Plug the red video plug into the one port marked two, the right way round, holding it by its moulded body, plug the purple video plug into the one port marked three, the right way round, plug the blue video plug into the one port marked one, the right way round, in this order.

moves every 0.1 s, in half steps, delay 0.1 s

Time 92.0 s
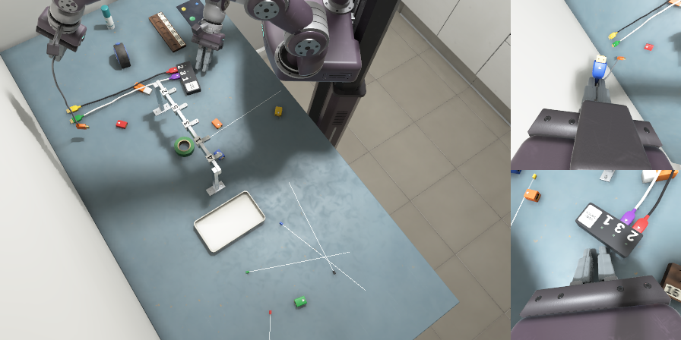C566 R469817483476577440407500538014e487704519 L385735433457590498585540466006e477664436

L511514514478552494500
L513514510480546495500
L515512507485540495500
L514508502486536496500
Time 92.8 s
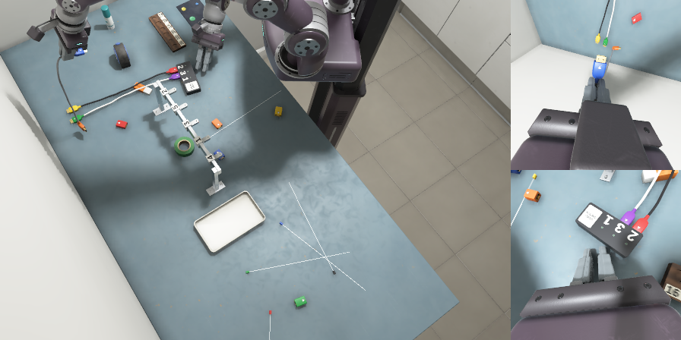C566 R469817483476577440407500538014e487704519 L390741437463593500548519414006e477665437

L507500499496506498500
hold
hold
hold
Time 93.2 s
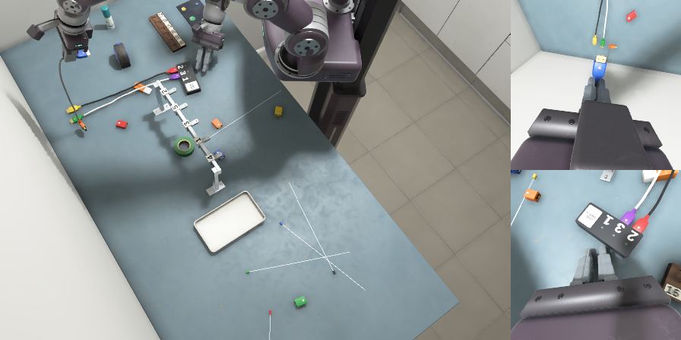C566 R469817483476577440407500538014e487704519 L391741436465594499543516411006e477665437

hold
hold
L504498500
hold
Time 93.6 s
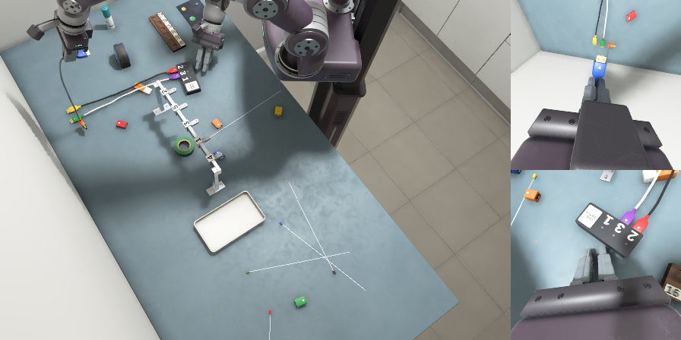C566 R469817483476577440407500538014e487704519 L391741436465594499543516411006e477665437

hold
hold
hold
hold
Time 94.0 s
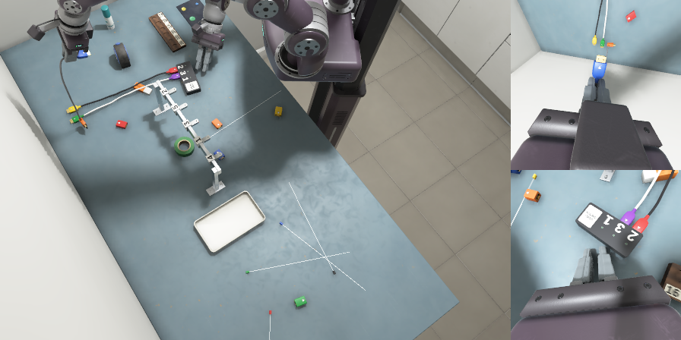C566 R469817483476577440407500538014e487704519 L391741436465594499543516411006e477665437

hold
hold
hold
hold
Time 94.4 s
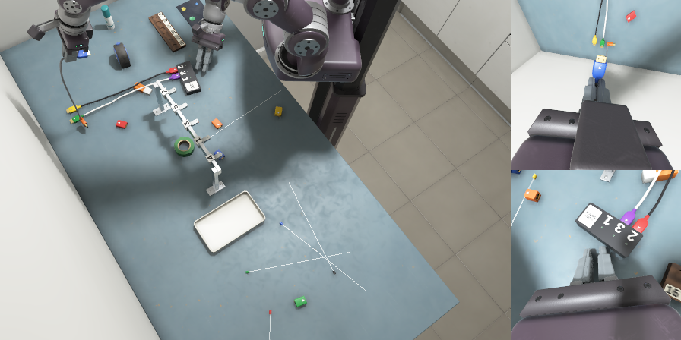C566 R469817483476577440407500538014e487704519 L391741436465594499543516411006e477665437

hold
hold
hold
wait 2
R506496492497502501500 L512508508501502498500
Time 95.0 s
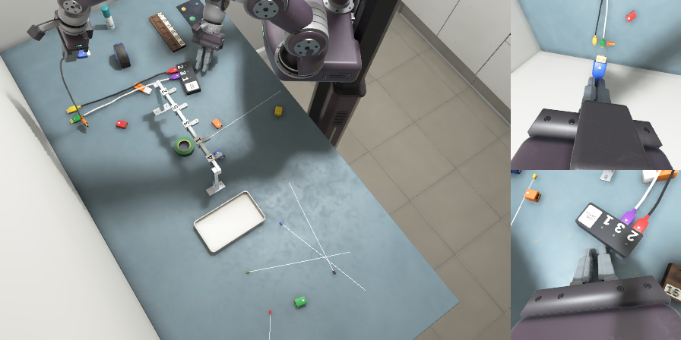C566 R469817483476577440407500538014e487704519 L391741436465594499543516411006e477665437

R512494484496502503500 L520522514500502496500
R515492478496502503500 L528536520499502493500
R515492478495504502500 L536550528499502488500
R513494482495504502500 L543566535499504484500
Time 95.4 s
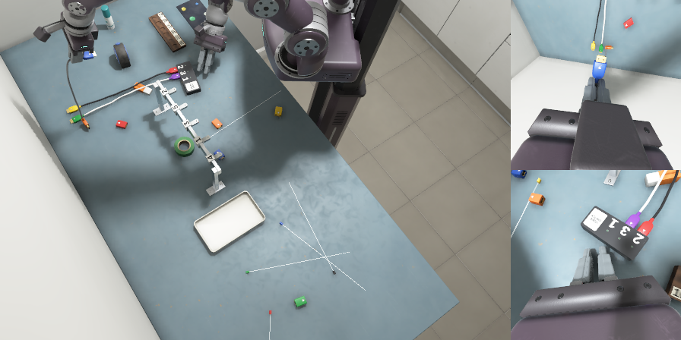C566 R471816480474575439408500539014e489704516 L394746439468595500543514411006e477665439

R508496488 L550576539499506482500
R504496495499500502500 L554580541499506482500
R503498499 L555580543500506480500
L555578543500504480500
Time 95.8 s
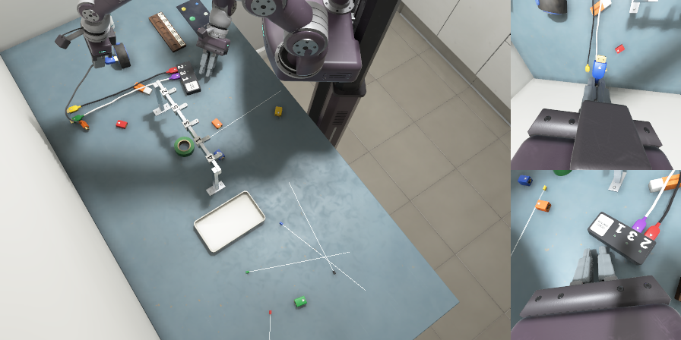C566 R472815477472573438409500540014e490704514 L404763447480598500541508409006e475670443

L555578543499504482500
L554578541500506485500
L556580537500504485500
L556580531501502489500
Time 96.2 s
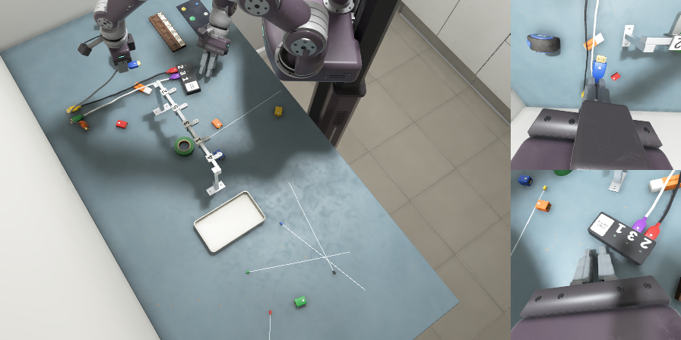C566 R472815477472573438409500540014e490704514 L416781457494600500538502407006e472679449

L554578525
L552574520501502498500
L548568516
L540558514
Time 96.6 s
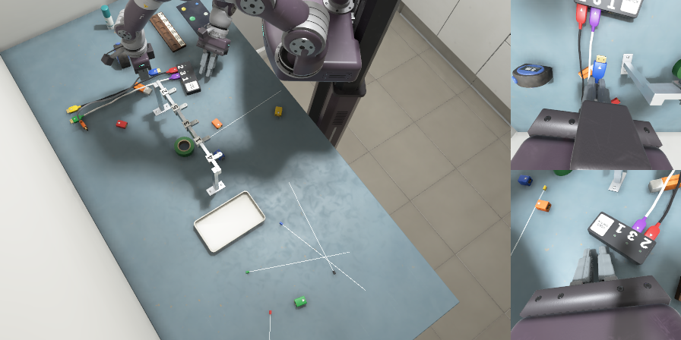C566 R472815477472573438409500540014e490704514 L428800463500600500537500407006e470688453

L533550511
L526544510
L521536507
L515524505
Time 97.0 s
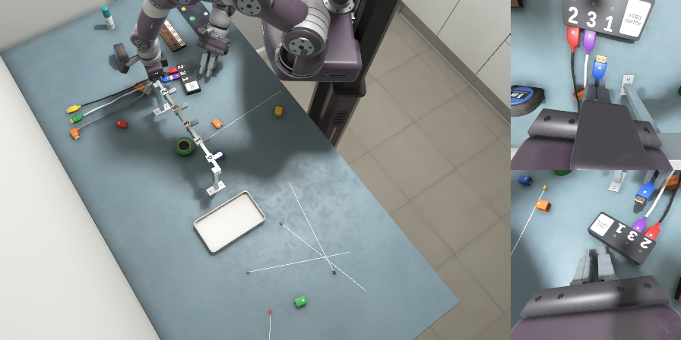C566 R472815477472573438409500540014e490704514 L435812465500600500536500407006e470695456

L514516502
L508508502
hold
hold
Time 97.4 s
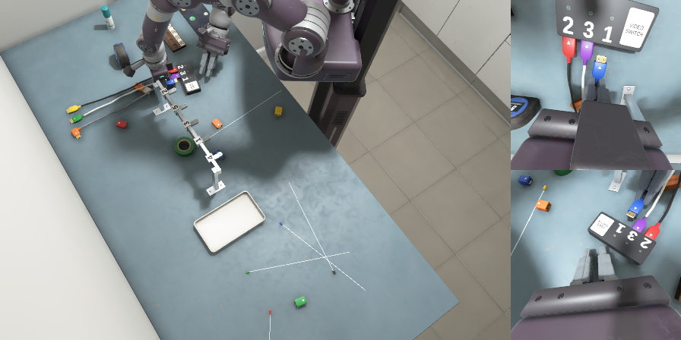C566 R472815477472573438409500540014e490704514 L438816466500600500536500407006e470698457

hold
hold
hold
hold
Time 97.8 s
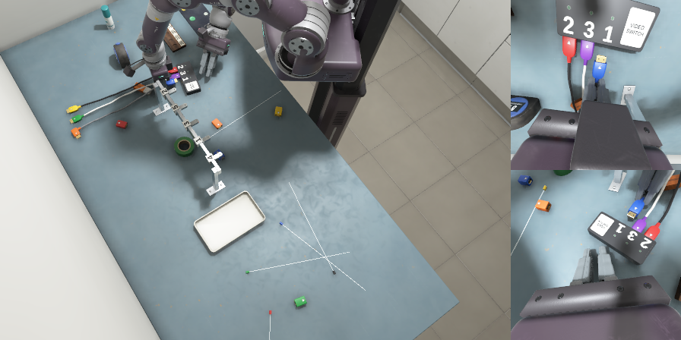C566 R472815477472573438409500540014e490704514 L437816466500600500536500407006e470698457

hold
R499500497 L506502501
R495504496503500499500 L508506502
R495506497504500497500 L510506502499502502500
R493506497504500497500 L510506502
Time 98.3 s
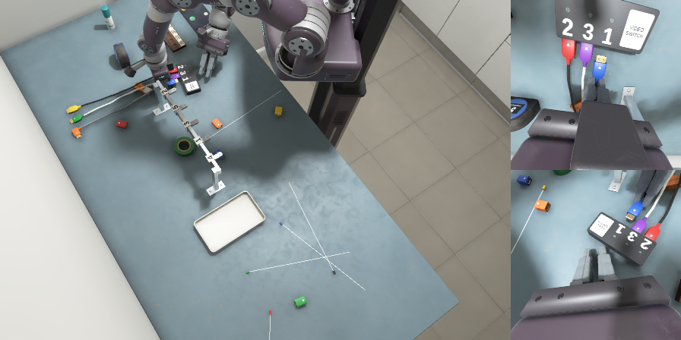C566 R472816477473574438409500540014e490704513 L438817466500600500536500407006e470698457

R493504497505500498500 L511506501500502500500
R495504497 L509506500
L506504501500502500500
hold
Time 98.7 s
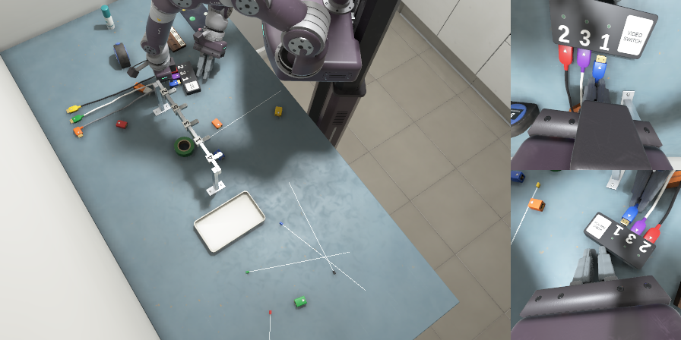C566 R470817476474576440408500540014e489705512 L440819466499600500535500406006e470699458

hold
hold
hold
hold
hold
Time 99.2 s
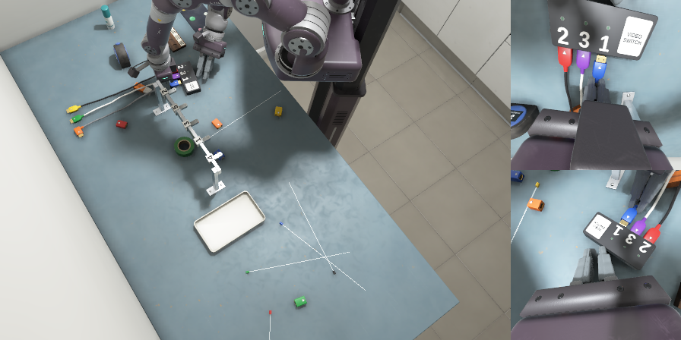C566 R470818476474576441409500540014e489705512 L440819467499600500534500406006e470699458

hold
hold
L504498500
L506498501
L508498502
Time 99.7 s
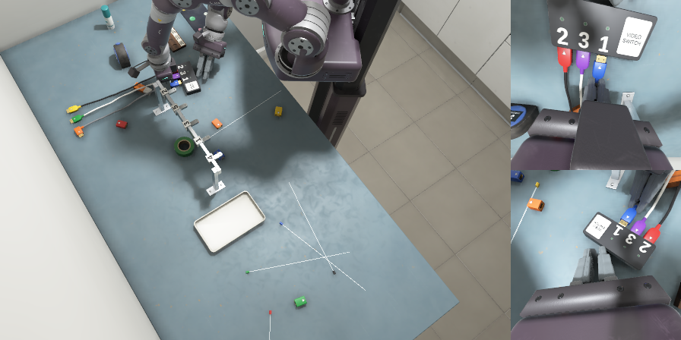C566 R470818476474576441409500540014e489705512 L440819467499600500534500406006e470699458

L505498503
L505498503
hold
L506500501
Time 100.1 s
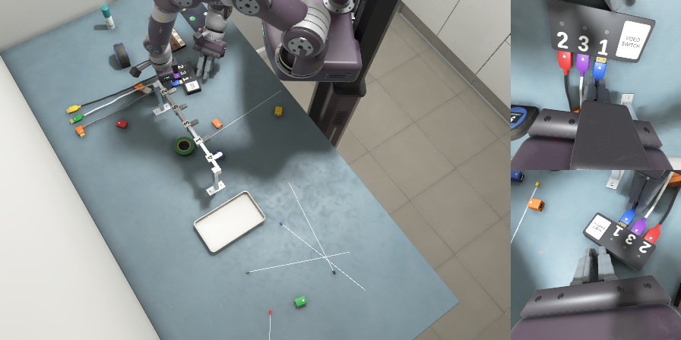C566 R470818476474576441409500540014e489705512 L441819467499600500534500406006e470699459

L508500502
L508498502
L510498502
L512498503
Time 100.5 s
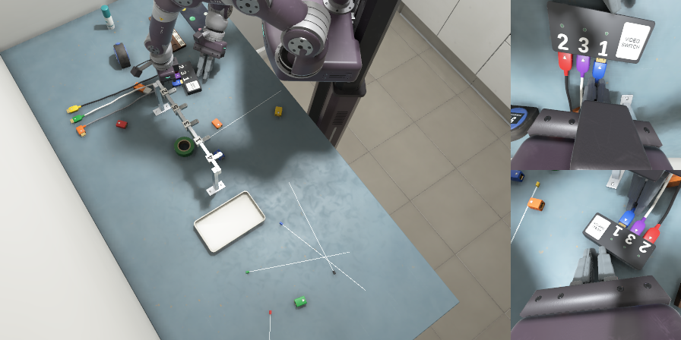C566 R470818476474576441408500540014e489705512 L442819467499600500534500406006e470699459

hold
hold
L508500502
hold
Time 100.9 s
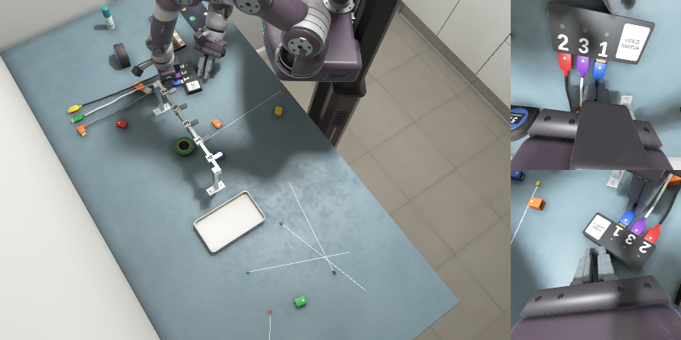C566 R471818476474576441408500540014e489705512 L442819468498600500534500406006e471698459

hold
hold
hold
R495500496 L511498501
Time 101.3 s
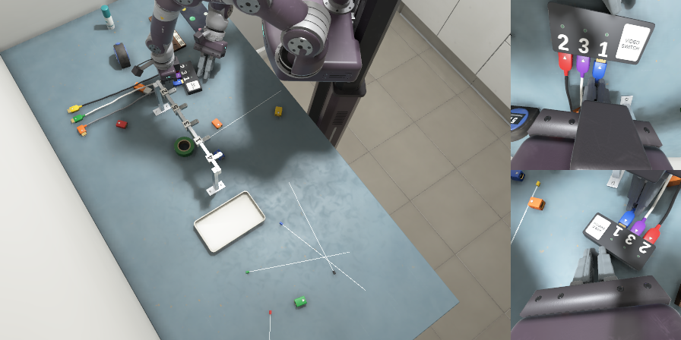C566 R471818476474576441408500540014e489705512 L443819468498600500534500406006e471698459

R494500495 L514498502
L516500503
R491502496 L516502503
R487502494 L518502504
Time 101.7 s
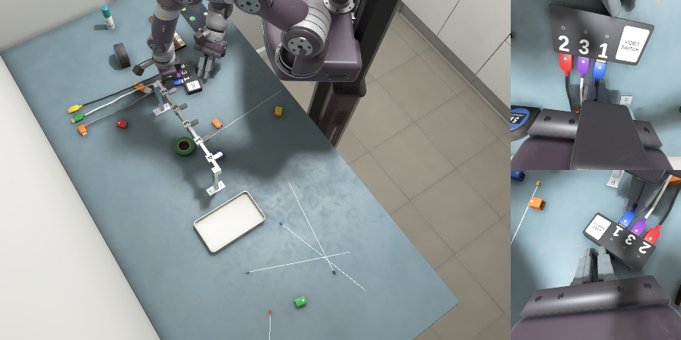C566 R471818476474576441408501540013e489705513 L443819468498600500534501406006e471698460

R487502494502500501500 L521500503
R485504493 L522502504
R485504491 L524502505
hold
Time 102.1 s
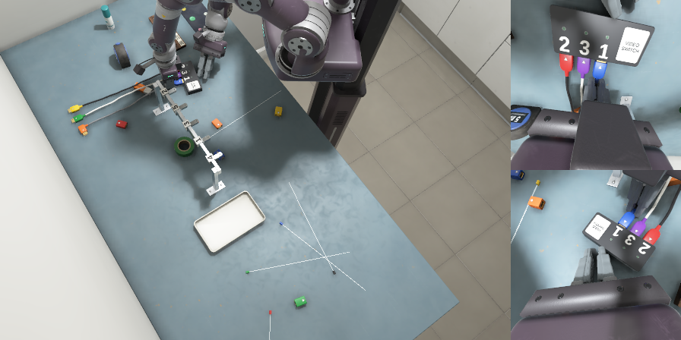C566 R471818476475577441408501540012e489704513 L443819468496600500534501406006e471697460

hold
hold
L522502501
L520500500
L520502500
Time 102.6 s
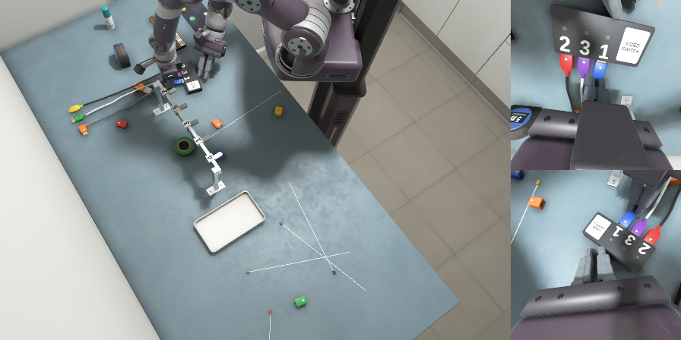C566 R471818476475577441408501540012e489704513 L443819469496600500534501406006e472697460

L519504502
L519506502
L520506500
L519502498
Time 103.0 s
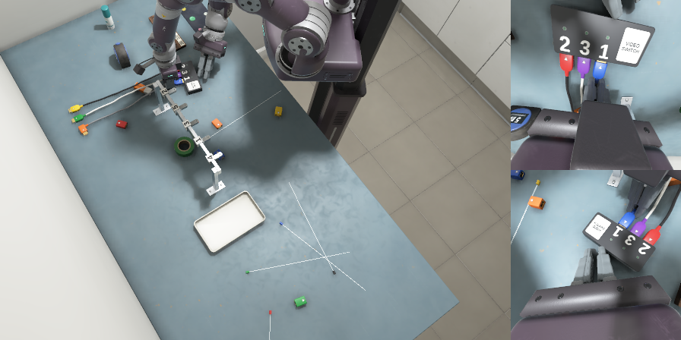C566 R471818476475577441408501540012e489704513 L443819469497600500534501406006e471698460

L517500497
hold
L517500501
hold
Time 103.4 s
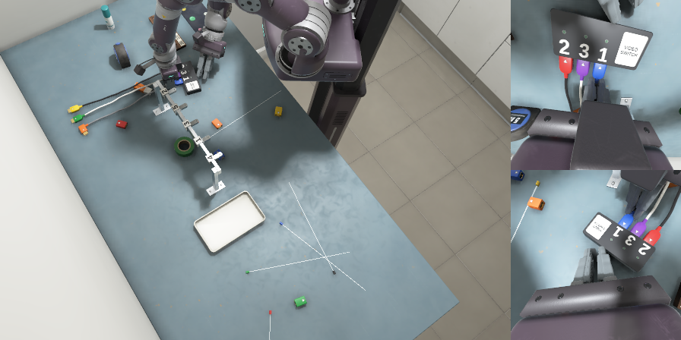C566 R470818476475577441408500539012e489705512 L444819469497600500534501406006e471698460

hold
R492502494 L513500500
R495500496 L510500498
R499498497 L508500497
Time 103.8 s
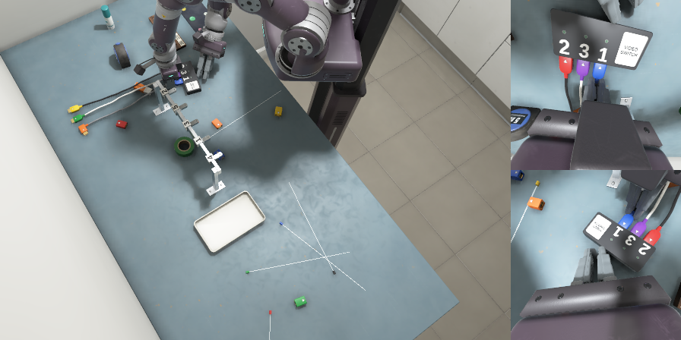C566 R470818476475577441408500540013e489704512 L444819469497600500534501406006e471698460

R503496499 L504498497
R506494501 L500498496
R509494504 L497498496
R505496503 L498498499
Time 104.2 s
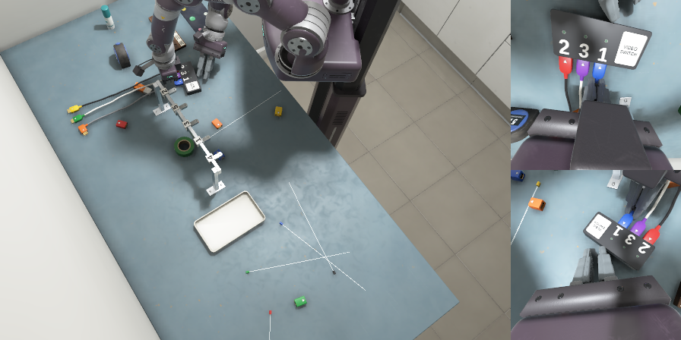C566 R471817476474577441408500540014e490704512 L444819468499600500534500406006e471698459

hold
hold
hold
hold
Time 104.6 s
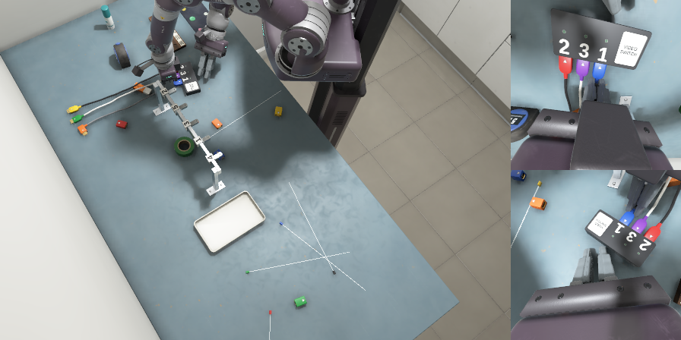C566 R471817476474577441408500540014e490704512 L443819468499600500534500406006e471698459

R501500503500496500500 L503498499500496500500
R502500505500494500500 L503498499500492500500
R499498506500492500500 L503498499500492500500
R499498506500492500500 L503498499500492500500
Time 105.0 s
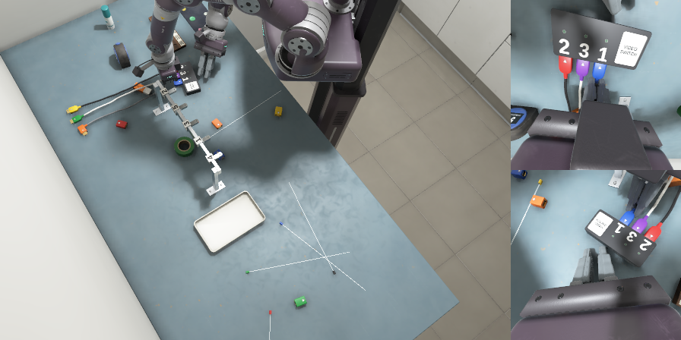C566 R471817477476577441407500538014e489704513 L443819468499600500537500407006e471698459

R501498507500492500500 L503500499500492500500
R501498507500492500500 L503500499500492500500
R499500506500492500500 L503498499500492500500
R499500506500494500500 L503498499500494500500
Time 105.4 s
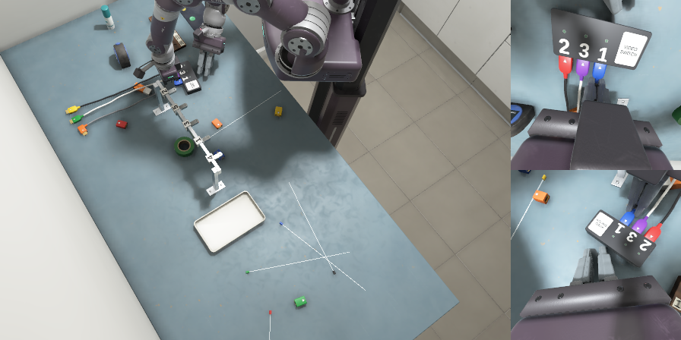C566 R471817479480577439405500532014e487703516 L443819467500600500543500410006e471698459

R500498504500496500500 L503498499500496500500
R502498501
hold
hold
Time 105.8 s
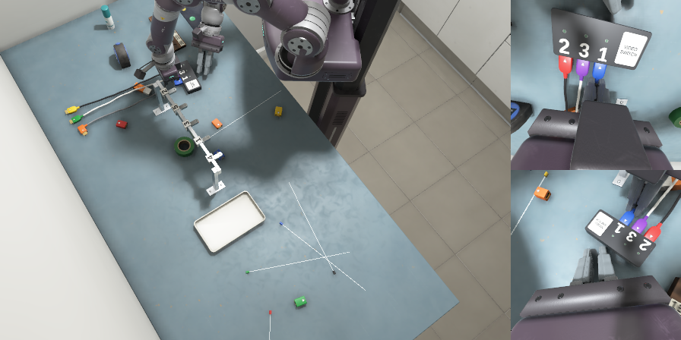C566 R470817479482577438404500529014e486704517 L444819467500600500546500411006e471698459

L502498501500500500510
hold
hold
hold
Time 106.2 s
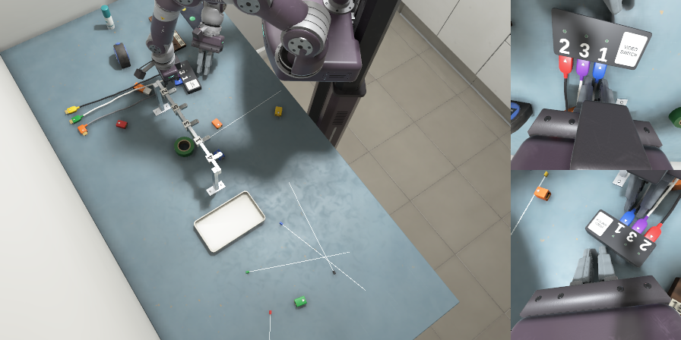C566 R470817479482577438404500529014e486704517 L444819467500600500546500411016e471698459

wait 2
R503490504 L503486499
R504480506 L502472501500500500503
R506472507 L501456503
R506464511500500500509 L499444506500500500513
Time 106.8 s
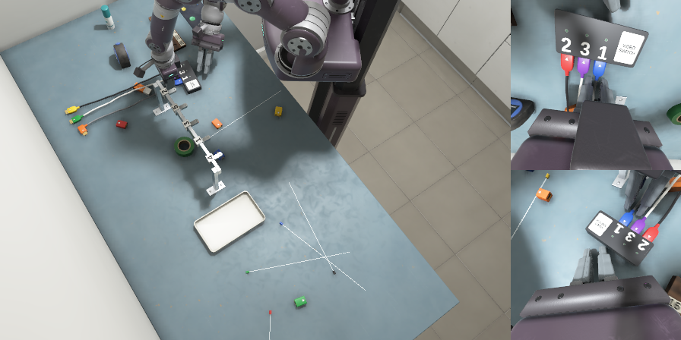C566 R470815480482577438404500529014e487702518 L443816467500600500546500411019e471695459

R504454515503500499500 L495430515
R504448520505500498518 L492422523500500500514
R502444523508500497500 L487416527
R500446524512498497512 L486416529501500498509
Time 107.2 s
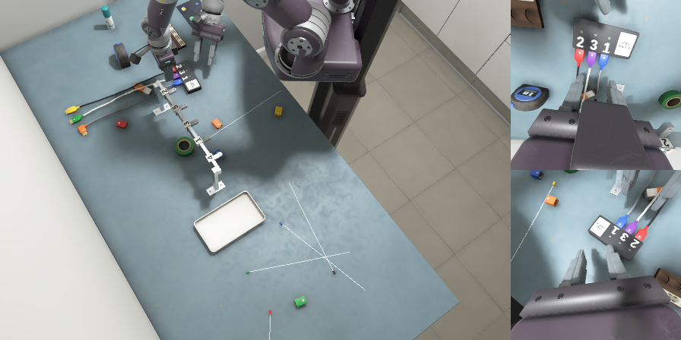C566 R471805484482578440404500529041e489691520 L442801470499600500546501411046e475683460

R500454520512498497500 L488428525
R499462517511500496507 L491442520500500500505
R500472513508500497500 L493456515
R500480509505500498500 L495468511
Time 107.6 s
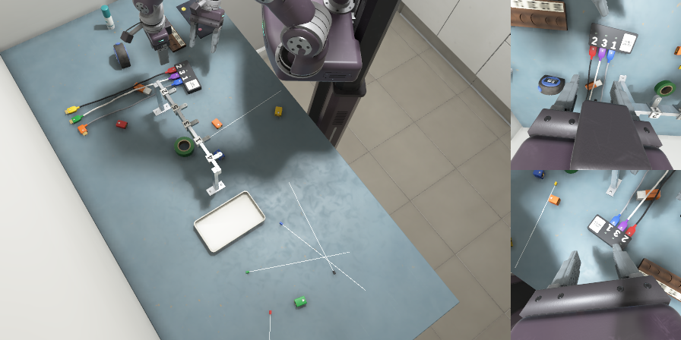C566 R471795489484583447404500529060e492679522 L439786476499600500546501411060e480673461

L499482506
R502496501 Le489494504
hold
hold
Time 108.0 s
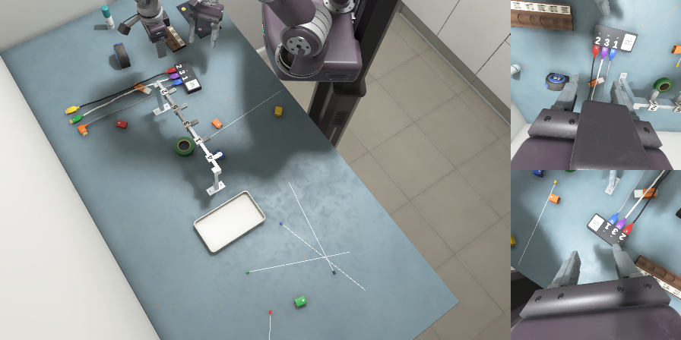C566 R471792490484585449404500529060e493675522 L439781478499600500546501411060e481670461

hold
hold
hold
hold
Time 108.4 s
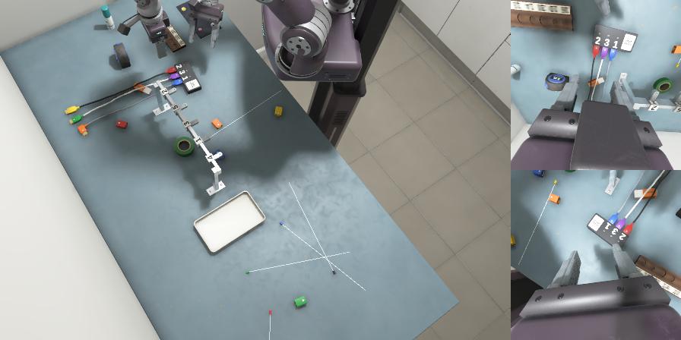C566 R471792490484585449404500529060e493675522 L439781478499600500546501411060e480670461

hold
hold
hold
hold
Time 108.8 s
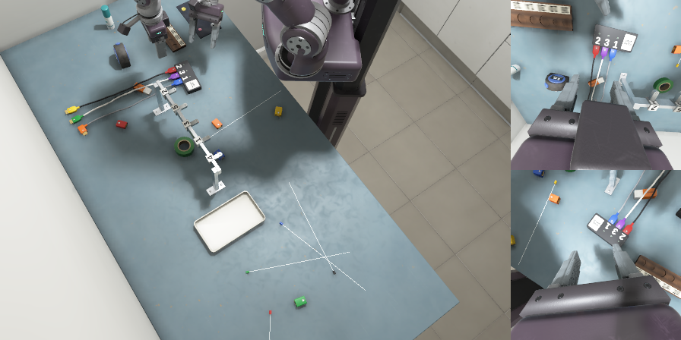C566 R471792490484585449404500529060e493675522 L439781478499600500546501411060e480670461

done
